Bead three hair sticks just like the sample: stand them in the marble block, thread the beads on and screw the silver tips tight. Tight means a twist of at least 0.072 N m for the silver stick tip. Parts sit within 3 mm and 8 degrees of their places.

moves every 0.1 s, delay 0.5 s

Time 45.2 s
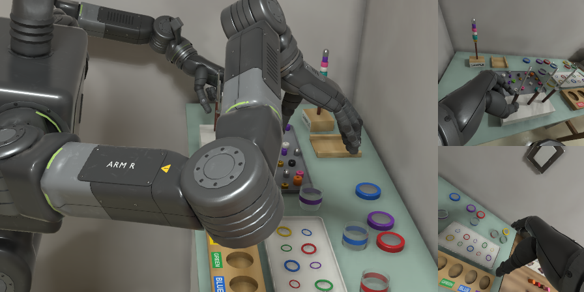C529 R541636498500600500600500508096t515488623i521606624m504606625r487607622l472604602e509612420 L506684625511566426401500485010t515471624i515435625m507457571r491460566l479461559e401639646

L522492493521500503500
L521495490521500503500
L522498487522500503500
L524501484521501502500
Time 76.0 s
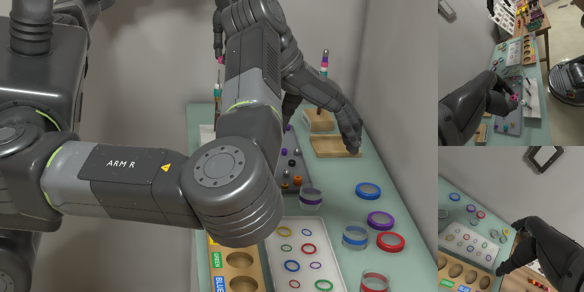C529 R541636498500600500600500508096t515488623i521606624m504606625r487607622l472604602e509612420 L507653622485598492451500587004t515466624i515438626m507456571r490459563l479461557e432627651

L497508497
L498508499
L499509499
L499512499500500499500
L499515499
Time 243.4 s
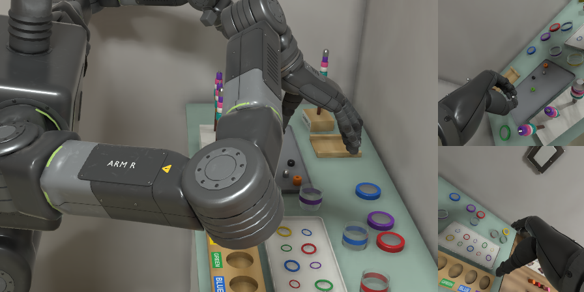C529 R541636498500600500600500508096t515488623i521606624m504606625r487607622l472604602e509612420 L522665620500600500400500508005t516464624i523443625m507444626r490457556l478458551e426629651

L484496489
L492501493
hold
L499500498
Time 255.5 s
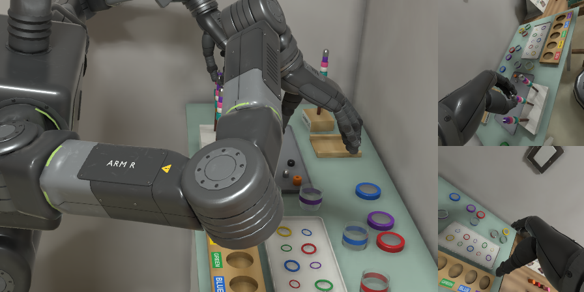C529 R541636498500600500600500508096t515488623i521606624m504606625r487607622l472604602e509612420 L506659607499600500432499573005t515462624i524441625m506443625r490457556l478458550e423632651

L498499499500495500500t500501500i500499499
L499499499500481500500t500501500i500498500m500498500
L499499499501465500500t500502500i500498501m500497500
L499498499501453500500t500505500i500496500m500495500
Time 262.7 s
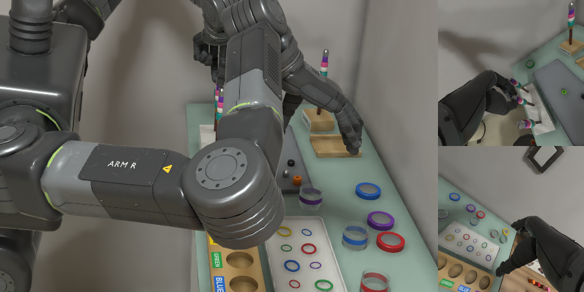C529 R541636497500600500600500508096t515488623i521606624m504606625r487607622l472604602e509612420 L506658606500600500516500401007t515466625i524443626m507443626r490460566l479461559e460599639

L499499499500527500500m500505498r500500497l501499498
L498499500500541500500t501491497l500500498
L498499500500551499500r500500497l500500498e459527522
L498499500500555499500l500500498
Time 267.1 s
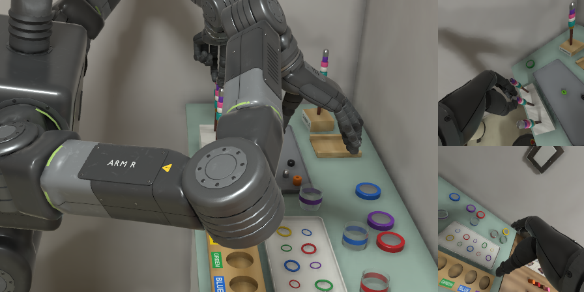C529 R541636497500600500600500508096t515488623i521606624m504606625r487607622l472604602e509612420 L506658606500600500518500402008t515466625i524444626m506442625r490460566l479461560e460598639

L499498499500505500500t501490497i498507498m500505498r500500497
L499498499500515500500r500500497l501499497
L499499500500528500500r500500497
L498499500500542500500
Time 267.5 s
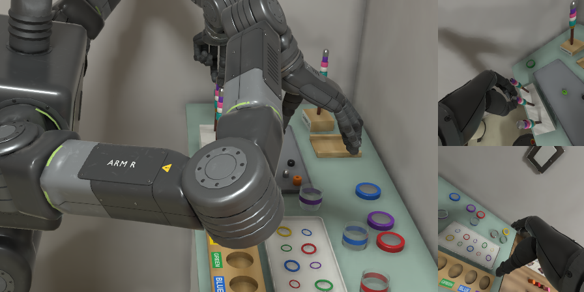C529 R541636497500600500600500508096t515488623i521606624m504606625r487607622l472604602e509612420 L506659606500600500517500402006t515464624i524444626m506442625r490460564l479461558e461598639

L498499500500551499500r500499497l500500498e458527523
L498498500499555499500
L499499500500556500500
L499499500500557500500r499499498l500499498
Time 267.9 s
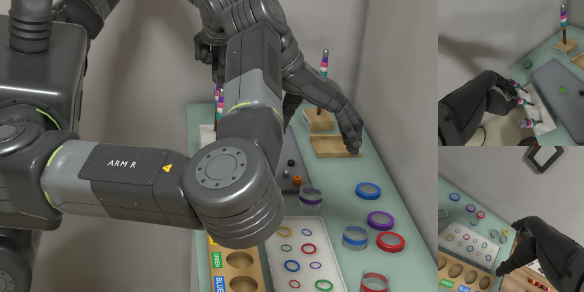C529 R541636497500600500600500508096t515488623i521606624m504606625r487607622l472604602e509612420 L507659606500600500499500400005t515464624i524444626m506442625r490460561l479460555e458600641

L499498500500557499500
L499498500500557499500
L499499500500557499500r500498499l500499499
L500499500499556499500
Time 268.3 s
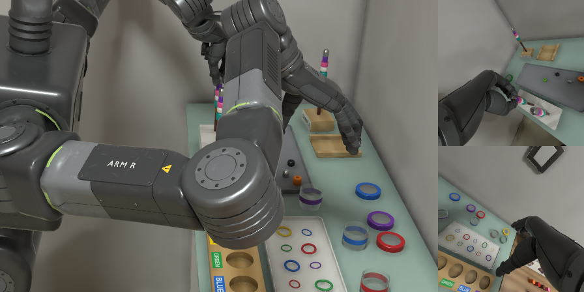C529 R541636498500600500600500508096t515488623i521606624m504606625r487607622l472604602e509612420 L506659607499600499433499426006t515464624i524444626m506442625r491459558l479460553e439614649

L500498500499557500500
L500498500499557500500
L501498499499557500500
L501498499499556500500
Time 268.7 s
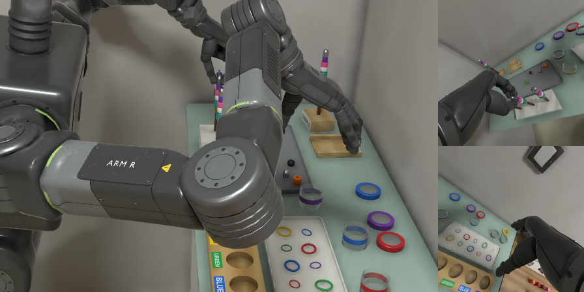C529 R541636498500600500600500508096t515488623i521606624m504606625r487607622l472604602e509612420 L506659607499600501400499493006t515464624i524444626m506442625r490458556l478459551e422633651

L501498499499552500500
L500498499499542499500
L500498499499529499500t501494499i499504499m500503499
L499499499500516500500t500499500i500501500m500501500
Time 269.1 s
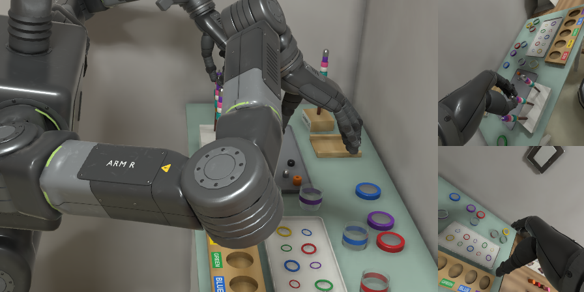C529 R541636498500600500600500508096t515488623i521606624m504606625r487607622l472604602e509612420 L506659607499600501418499557006t515464624i524444626m506442625r490457556l478458551e420635651

L499499499500501500500t500501500i500499500m500499500
L499499499501487500500i500498500m500498500
L498499499501472500500t500502500i500498500m500497500
L498499499500458500500t500502500i500497500m500497500
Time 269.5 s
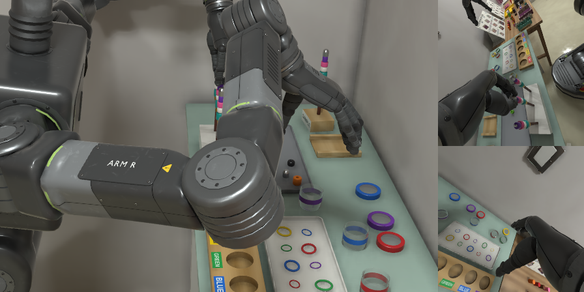C529 R541636498500600500600500508096t515488623i521606624m504606625r487607622l472604602e509612420 L507659607500600500472500596006t515464624i524444626m506442625r490457556l478458551e431625651

L498498499500448500500t500504500i500493500m500496500r500501502l500501501e471527498
L499498499500444500500i500494499r500502506l500502505
L499498498500444500500i500497499r500501504l500501504
L499499498500443500500r500503504l500500504
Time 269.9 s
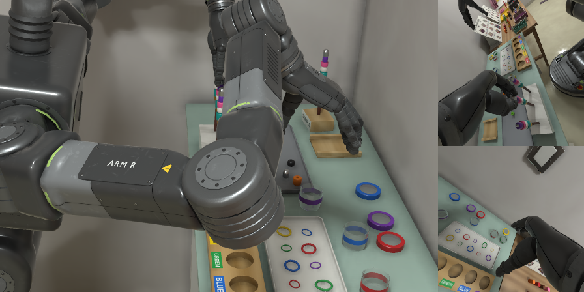C529 R541636498500600500600500508096t515488623i521606624m504606625r487607622l472604602e509612420 L507659607500600500460499592010t515466624i524442626m506440625r490457556l478458551e428627651

L499499498500444500500r500502504l501501504
L500499498500443500500
L501498498500444500500l501501503
L501499498501443500500r500500502e546458498
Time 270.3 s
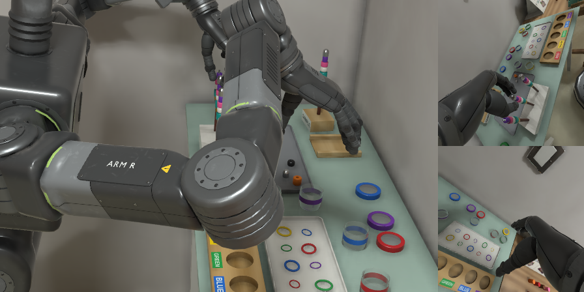C529 R541636498500600500600500508096t515488623i521606624m504606625r487607622l472604602e509612420 L506659607499600500409499542019t515470624i524436625m506436625r490459560l478460554e419635651

L500499499501444500500
L500498499501443501500r500499501e557449487
L500500499500443501500
L500499499501444501500e553459475
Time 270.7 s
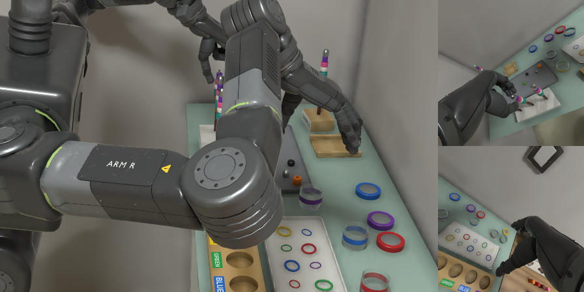C529 R541636498500600500600500508096t515488623i521606624m504606625r487607622l472604602e509612420 L506659607500600499405499468019t515470624i524436625m506436625r490461564l479461558e426629651

L499499498501449502500t500495500i500504500m500505500e542464476
L499498499501458502500
L499498499500471501500t500495500i500505500m500505500e517481486
L498499499500485500500t500495500i500505500m500505500
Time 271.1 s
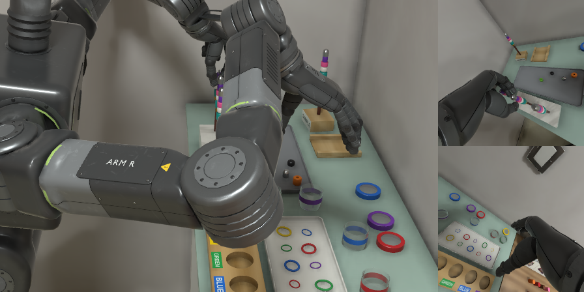C529 R541636498500600500600500508096t515488623i521606624m504606625r487607622l472604602e509612420 L506659607501600499454499411019t515470624i524436625m506436625r490460566l479461560e447611647

L499498499500495500500t500499500i500505500m500505500
Lt500498499i500501499m500501499
Lt501493497i499502499m500502498r500500499l500500499
L499499500500502500500t501487496i499503499m499503498r500500497l500500497
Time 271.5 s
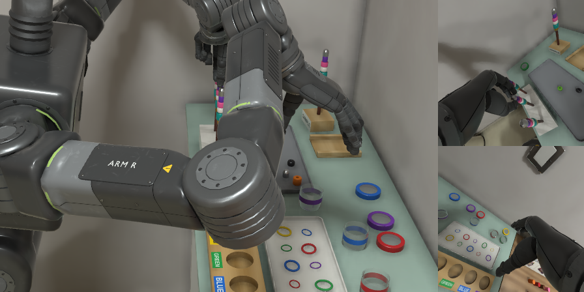C529 R541636497500600500600500508096t515488623i521606624m504606625r487607622l472604602e509612420 L507659606500600500510500400010t515466625i524440625m506441625r490460566l479461560e460601640

L499499500500510500500t501487496i499505498m499505498l501500497
L498499499500521500500t501489497i499506498r500500497
L498498499500536500500i498507498m500505498r500500497l501499497
L498498500500548499500e463522519
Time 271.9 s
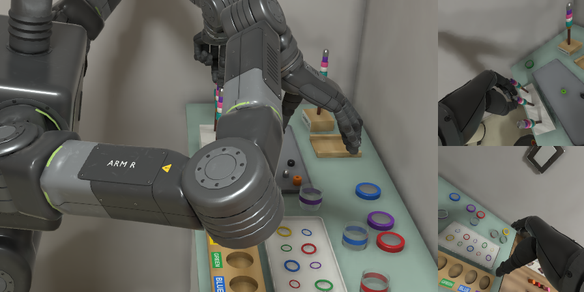C529 R541636498500600500600500508096t515488623i521606624m504606625r487607622l472604602e509612420 L507659606500600500514500401008t515465624i524442625m507442625r490460566l479461559e460599639

L499499500500554499500r500500497l500500498
L499499500500557499500r500499497l500500498
L499499500500557500500
L499499500500556500500
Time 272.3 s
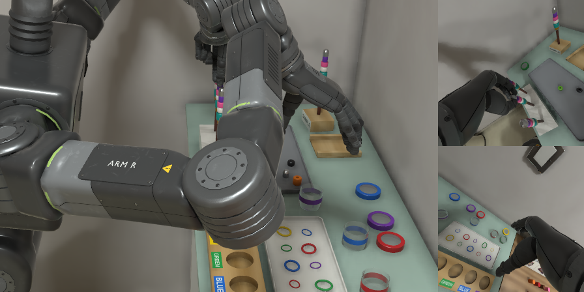C529 R541636497500600500600500508096t515488623i521606624m504606625r487607622l472604602e509612420 L506659606500600500488499401005t515463624i524442625m506443625r490460562l479461556e455602642

L499498500500556499500t498490496r499499498l500499499
L499498500500556499500
L499499500500557499500
L500499499499556500500r500499499l500499499
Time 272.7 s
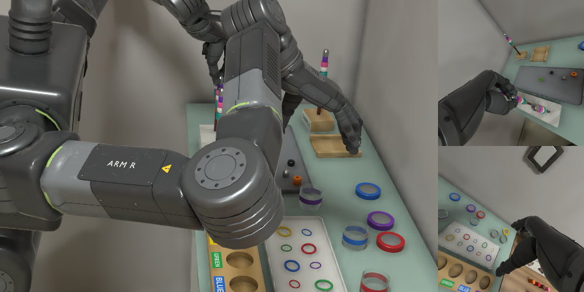C529 R541636498500600500600500508096t515488623i521606624m504606625r487607622l472604602e509612420 L506659607499600499423499436005t516463624i523442626m506444625r491459558l479460553e436618650

L500498500499557500500
L500498500499556500500
L500498499499557500500
L500498499499556500500
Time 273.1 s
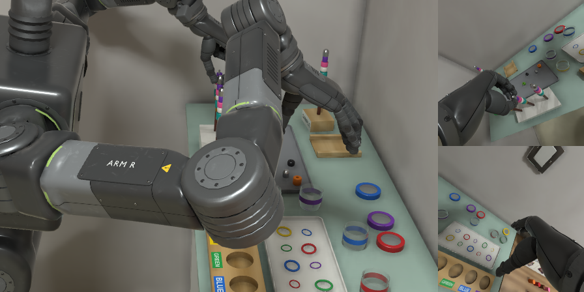C529 R541636498500600500600500508096t515488623i521606624m504606625r487607622l472604602e509612420 L506659607499600501400499507005t516463624i523442626m506444625r490458557l478459552e421635651

L501498499499547499500
L501498499500536499500t498492498i499505498m500503499r500499500
L500498498500521499500t499497499i500502499m500501499
Lt500501500i500499500m500499500r500501500
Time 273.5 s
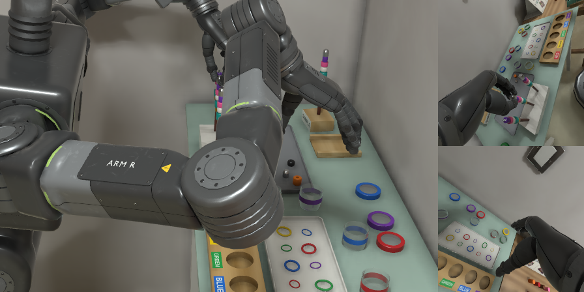C529 R541636498500600500600500508096t515488623i521606624m504606625r487607622l472604602e509612420 L506659607499600500433499574005t516463624i523442626m506444625r490458556l478458551e423632651

L498499499500494500500i500499500r500501500
L498499500501480500500t500501500i500498500m500498500
L498499500501463500500t500502500i500498500m500497500
L498498499500451500500t500504500i500495500m500494500r500500501l500500501
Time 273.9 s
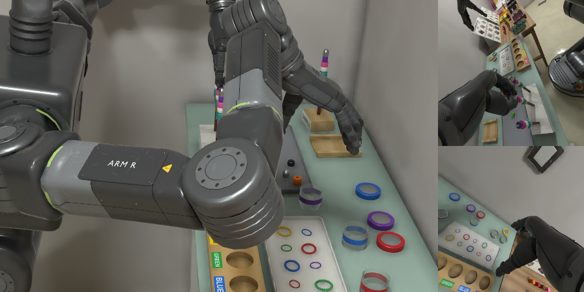C529 R541636498500600500600500508096t515488623i521606624m504606625r487607622l472604602e509612420 L507659607500600500478500597006t515464624i524442625m506444625r490457556l478458551e432624651

L499498499500445500500t500504500i500496500r500500503l500500503e472525497
L499499498500444500500i500498500r500501504l500501503
L499499498500443500500r500501507l501502505
L499499498500443500500t500501500r500501505
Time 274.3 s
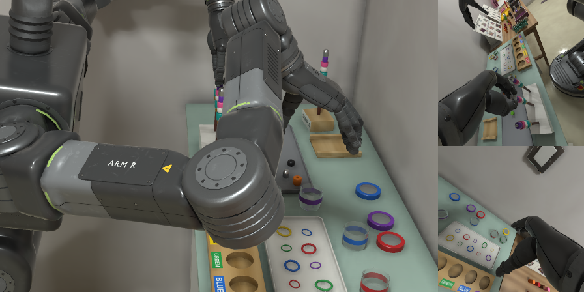C529 R541636498500600500600500508096t515488623i521606624m504606625r487607622l472604602e509612420 L507659607500600500463500593010t515465624i524440626m506442625r490458556l478458551e430626651

L499499499500443500500r500501504l500500503
L500499498500442500500r500500502l500500502
L500499498500443500500r500500502
L501499498501442500500e553456496
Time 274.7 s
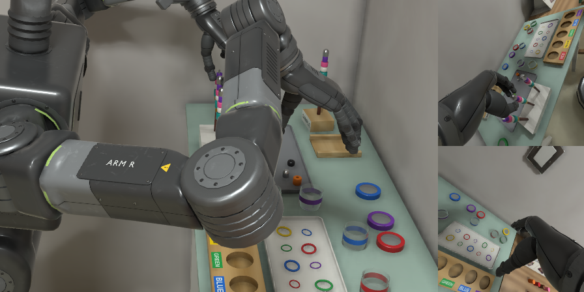C529 R541635498500600500600500508096t515488623i521606624m504606625r487607622l472604602e509612420 L506659607499600500410499544018t515469624i524436626m506436625r490459560l478459554e420634651

L500499499501443500500l500500501
L500498499501442501500e559452484
L500499499500442501500
L500499499501443502500t500499500i500503500m500502500e550457474
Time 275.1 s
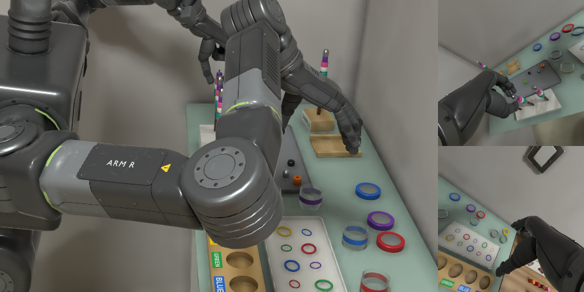C529 R541636498500600500600500508096t515488623i521606624m504606625r487607622l472604602e509612420 L506659607500600499405499469019t515470624i524436626m506436625r490460565l478460558e423630651

L499499498501452502500t500496500i500506500m500505500l501501500e536463476
L499498499501463501500i500506500e522470481
L498499499500479500500t500496500i500506500m500505500
Lt500496500i500506500m500505500
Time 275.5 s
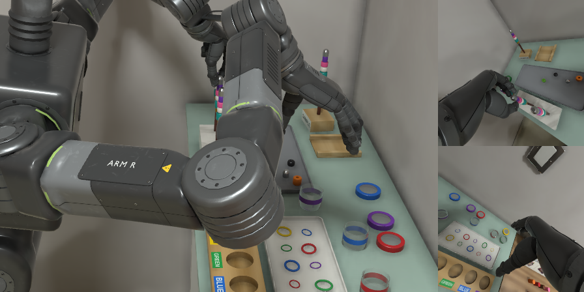C529 R541636498500600500600500508096t515488623i521606624m504606625r487607622l472604602e509612421 L507659607501600499463499407019t515470624i524436626m506436625r490460566l478460559e450610647

Li500507499m500505500
L499499500500500501500t500501500i500501499m500503500
Lt500495499i499503499m500501499
L500499499t501489497i499504499m500502498r500500497l500499498
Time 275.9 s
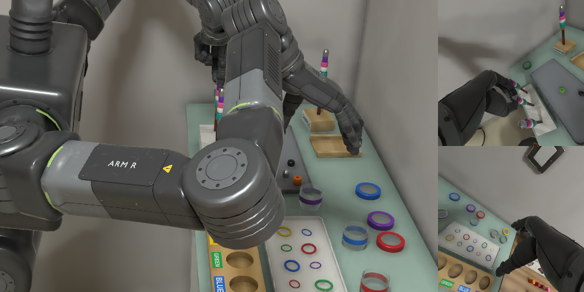C529 R541636497500600500600500508096t515488623i521606624m504606625r487607622l472604602e509612420 L507659607501600500514500401009t515466624i524442626m506441625r490460566l479461559e460599639

Lt501486496i498506498m500503498
Lm500505498r500500497l501500497
L499499499500504499500i498508497m500506497r500500497l501500498
L498499499500514499500t502488496r500500497l500500498
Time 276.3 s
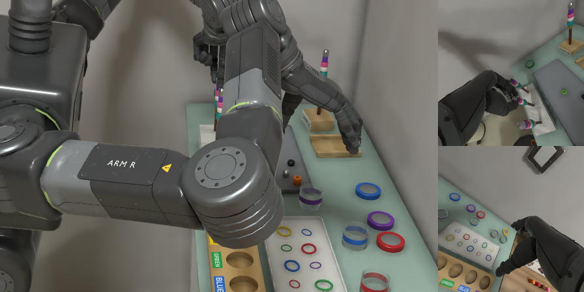C529 R541636498500600500600500508096t515488623i521606624m504606625r487607622l472604602e509612420 L506659607500600500515500401007t515467625i524445626m506445626r490460566l479461559e460599639

L498498499500527500500r500500497l500500498
L498498500500541500500
L499499500500550500500r500500497l500499498e459526523
L499499500500556499500
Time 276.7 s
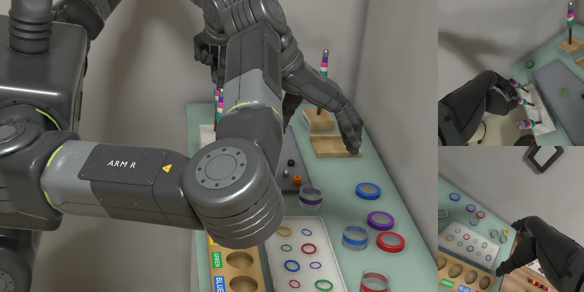C529 R541636497500600500600500508096t515488623i521606624m504606625r487607622l472604602e509612420 L507659607500600500514500401005t515465624i524445626m506444625r490460562l479461556e460599639

L499499499500557499500
L498498500500556499500r499499499l500499498
L499498501500556500500
L499498500500556500500
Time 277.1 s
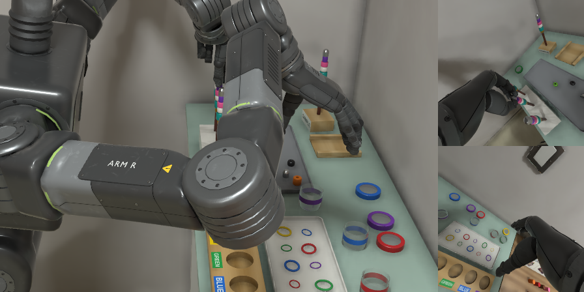C529 R541636497500600500600500508096t515488623i521606624m504606625r487607622l472604602e509612420 L506659607500600500474500403005t515464624i524445626m506444625r491460560l479461554e454603643

L499499500500556499500r500499499l500499499
L499499500499557499500
L500498500499557499500
L500498499499558500500t502488496r500498499
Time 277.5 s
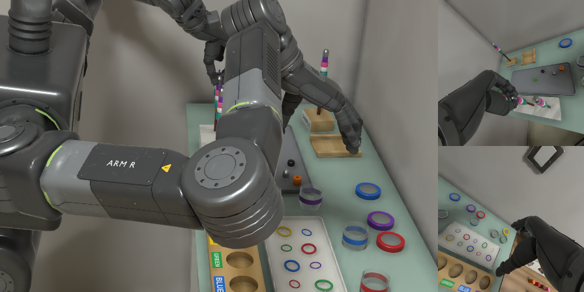C529 R541636498500600500600500508096t515488623i521606624m504606625r487607622l472604602e509612420 L506659607499600500410499457005t515464624i524445626m506444625r490459557l478459552e429626651

L501498499499557500500
L501498499499556500500
L501498499499552500500
L500498499499542499500
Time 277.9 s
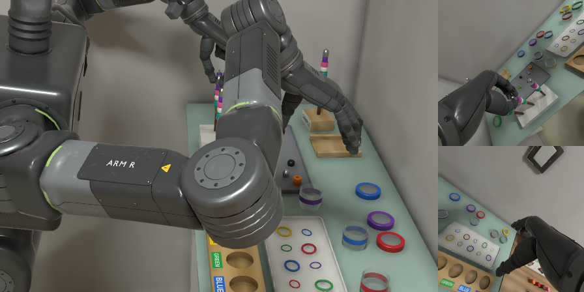C529 R541636498500600500600500508096t515488623i521606624m504606625r487607622l472604602e509612420 L506659607499600501405499531005t515464624i524445626m506444625r490458556l478458551e419636650

L500498499500530499500t501493498i499505499m500503499
L499499499500517500500t500499500i500501500m500501500
L499499499500503500500t500501500i500499500m500499500
L499499499500488500500t500501500m500498500
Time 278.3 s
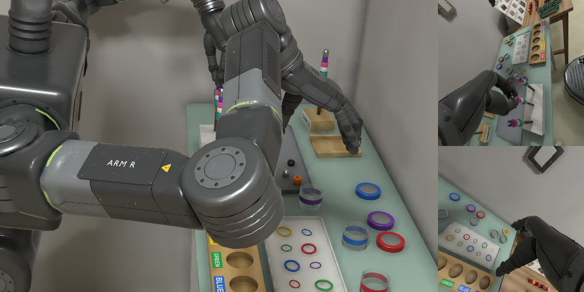C529 R541636498500600500600500508096t515488623i521606624m504606625r487607622l472604602e509612420 L506659607499600500452499588005t516464624i524445626m506444625r490457556l478458551e427628651

L498499499501473500500t500502499i499498499
L498499500501458500500t500502500i500497500m500497500
L498498499500448500500t500505500i500490500m500494500r500502502l500501502e470527498
L499498499500444500500i500493500r500501504l500501503
